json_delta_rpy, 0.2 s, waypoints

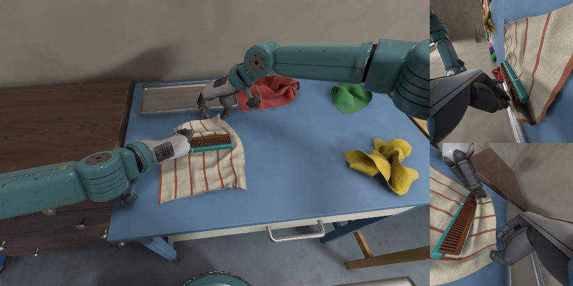R 600 -49 819, 3 1 -100, 37 93 2, 32, tips 15 23 124, 21 71 125, 4 70 125. L 514 59 832, 82 -2 -57, -6 99 -13, 0, tips 12 -41 124, 22 -49 125, 4 -54 125. Base. Head -6 54. Camera 179 -7 1261, 58 -6 -81, -10 -99 0

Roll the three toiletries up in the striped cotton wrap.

{"right": {"position": {"x": 0.0, "y": 0.4, "z": -5.9}, "rotation": {"roll": -0.5, "pitch": -0.1, "yaw": 4.9}, "thumb": {"thumb_x": -0.3, "thumb_y": -0.6, "thumb_z": 0.7}, "index": {"index_x": 0.0, "index_y": -0.1, "index_z": 0.0}, "middle": {"middle_x": 0.0, "middle_y": 0.1, "middle_z": 0.0}}, "left": {"position": {"x": 1.5, "y": -1.1, "z": 0.5}, "grip": 0.01, "thumb": {"thumb_x": 4.6, "thumb_y": -14.2, "thumb_z": -4.9}, "index": {"index_x": -2.2, "index_y": 9.9, "index_z": -3.8}, "middle": {"middle_x": 0.3, "middle_y": 3.5, "middle_z": -1.6}}}
